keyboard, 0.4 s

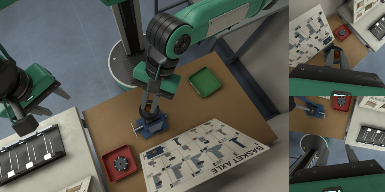R -258 376 101, -1 100 1, -69 0 -72, 50. L -17 436 103, -23 84 -49, -91 0 42, 17. Base. Camera 812, -6 95 30, 100 7 0

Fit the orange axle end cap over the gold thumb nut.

L> a1 f2 z23
